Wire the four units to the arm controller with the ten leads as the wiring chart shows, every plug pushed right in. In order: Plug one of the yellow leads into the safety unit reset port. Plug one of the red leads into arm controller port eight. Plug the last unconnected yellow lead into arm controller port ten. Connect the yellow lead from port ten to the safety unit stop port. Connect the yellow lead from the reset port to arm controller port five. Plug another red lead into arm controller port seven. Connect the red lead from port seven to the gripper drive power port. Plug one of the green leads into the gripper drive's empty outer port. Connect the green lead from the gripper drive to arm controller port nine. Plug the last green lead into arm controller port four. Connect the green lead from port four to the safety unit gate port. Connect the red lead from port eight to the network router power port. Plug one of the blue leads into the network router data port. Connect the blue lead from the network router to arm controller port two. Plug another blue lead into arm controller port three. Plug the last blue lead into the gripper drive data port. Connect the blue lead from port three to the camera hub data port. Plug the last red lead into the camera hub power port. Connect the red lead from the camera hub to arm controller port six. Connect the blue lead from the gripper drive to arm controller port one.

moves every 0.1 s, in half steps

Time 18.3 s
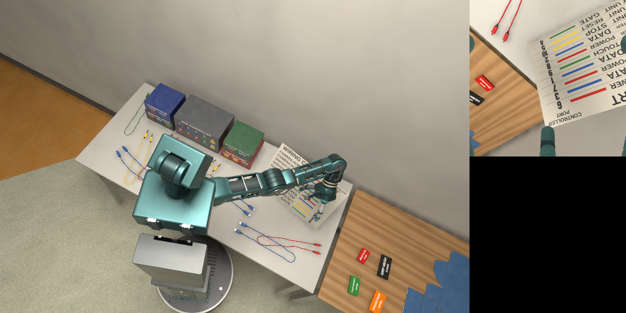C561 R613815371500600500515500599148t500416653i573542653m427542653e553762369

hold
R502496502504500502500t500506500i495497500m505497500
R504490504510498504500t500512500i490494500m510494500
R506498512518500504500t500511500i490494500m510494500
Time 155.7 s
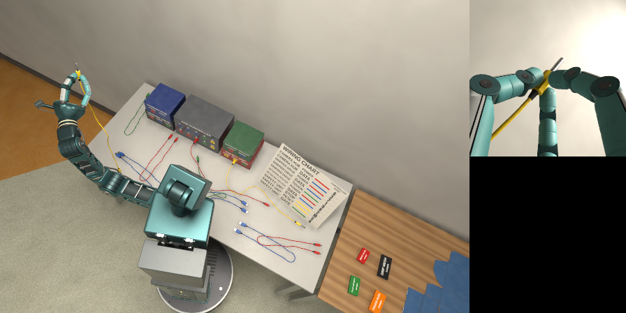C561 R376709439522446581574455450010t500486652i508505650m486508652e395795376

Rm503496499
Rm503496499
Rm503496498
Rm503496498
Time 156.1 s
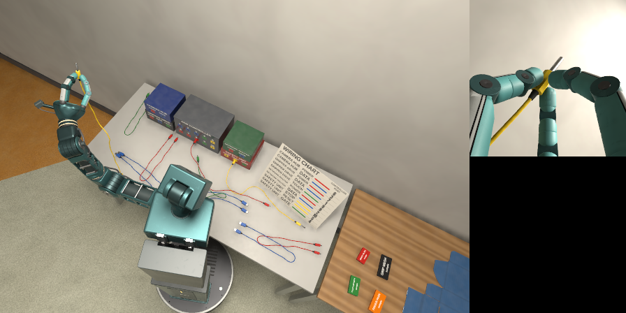C561 R376709439522446581574455450010t500486652i508505650m486508652e395795376

Rm503496498
Rm503496498
Rm503496498
Rm503496498
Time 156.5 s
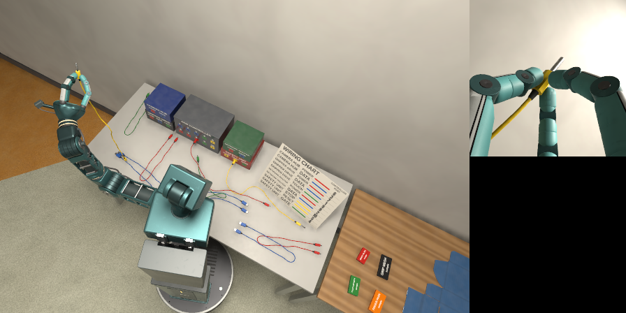C561 R376709439522446581574455450010t500486652i508505650m487508652e395795376

Rm502496498
Rm502496498
Rm503496498
Rm503496499
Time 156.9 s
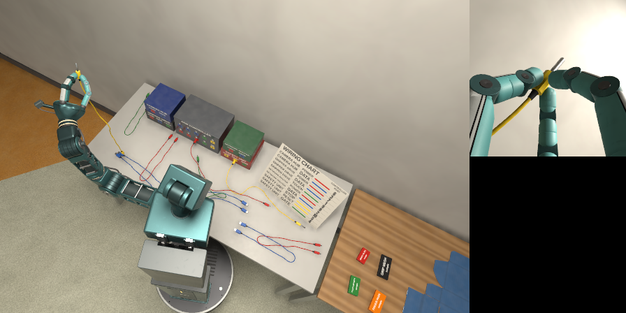C561 R376709439522446581574455450010t500486652i508505650m486508652e395795376

Rm503496499
Rm503496498
Rm503496498
Rm503496498
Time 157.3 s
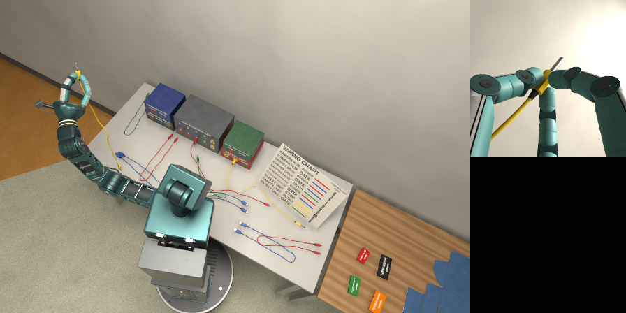C561 R376709439522446581574455450010t500486652i508505650m487508652e395795376

Rm503496498
Rm503496498
Rm503496498
Rm503496498
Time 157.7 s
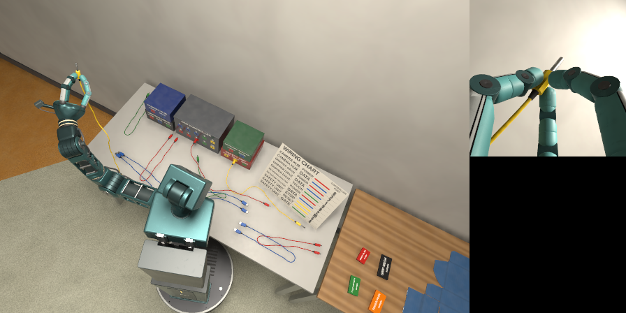C561 R376709439522446581574455450010t500486652i508505650m487508652e395795376

Rm502496498
Rm502496498
Rm503496498
Rm503496498
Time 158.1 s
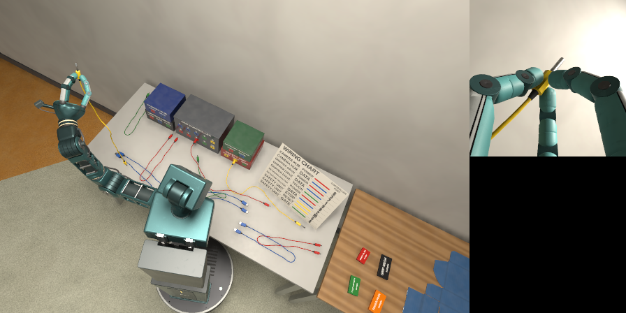C561 R376709439522446581574455450010t500486652i508505650m486508652e395795376

Rm503496499
Rm503496499
Rm503496498
Rm503496498
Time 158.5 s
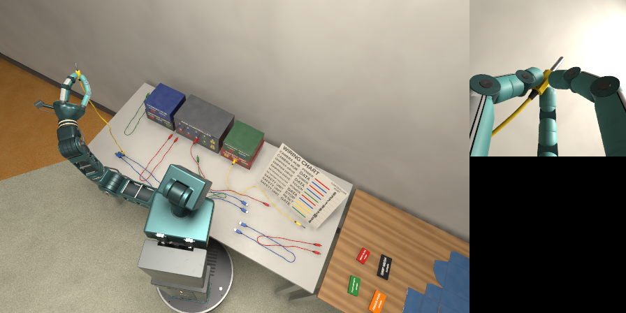C561 R376709439522446581574455450010t500486652i508505650m487508652e395795376

Rm503496498
Rm503496498
Rm503496498
Rm503496498
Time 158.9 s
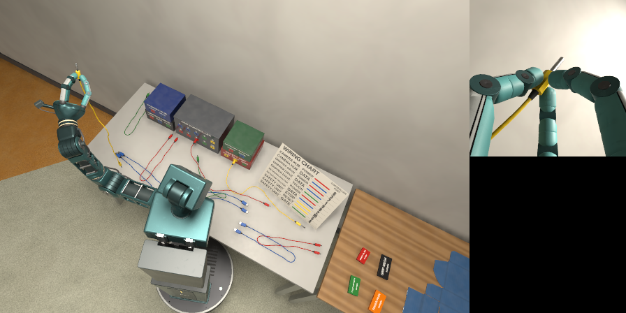C561 R376709439522446581574455450010t500486652i508505650m487508652e395795376

Rm503496498
Rm503496498
Rm502496498
Rm502496498
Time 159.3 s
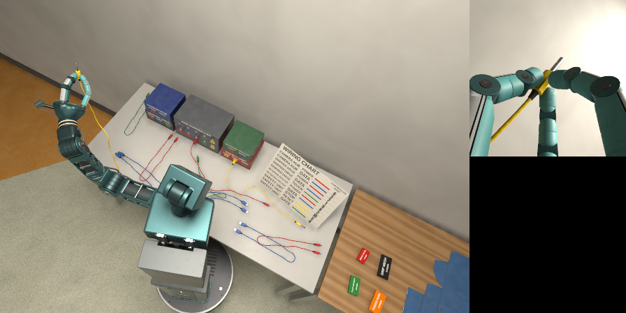C561 R376709439522446581574455450010t500486652i508505650m486508652e395795376

Rm503496498
Rm503496499
Rm503496499
Rm503496498
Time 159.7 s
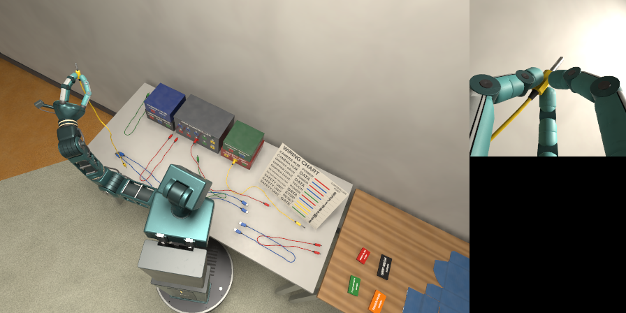C561 R376709439522446581574455450010t500486652i508505650m486508652e395795376

Rm503496498
Rm503496498
Rm503496498
Rm503496498
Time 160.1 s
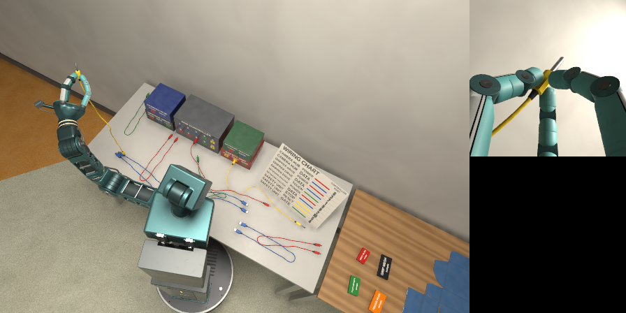C561 R376709439522446581574455450010t500486652i508505650m487508652e395795376

Rm503496498
R506500500500502504500m502496499
R514500502498504508500i501500501m502497499
R526502501498506512500m502497499
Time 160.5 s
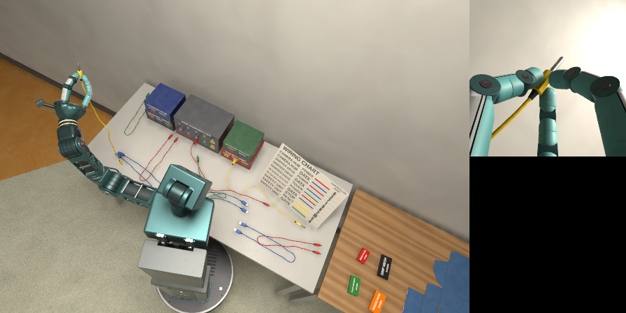C561 R378709439526448581575458449010t500486652i509505650m486508652e395794376

R542504497500508512500m502496499
R550506491500510510500m502496499
R552510487500512504500m502496499
R552512483500512500500m503496498
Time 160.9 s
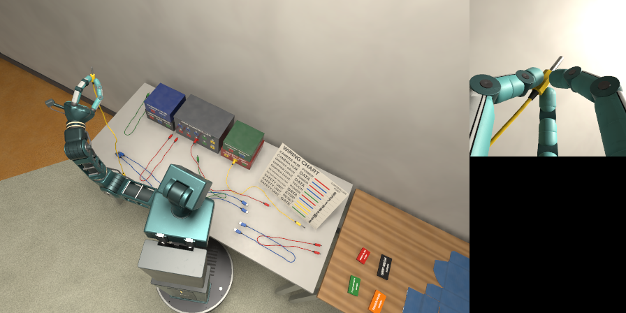C561 R389711437535449579573462443011t500486652i509505651m486508653e396797376

R552514483502512498500m503496498
R554514483502510496500m503496498
R556516485500510496500m503496498
R566520487500510494500m503496498
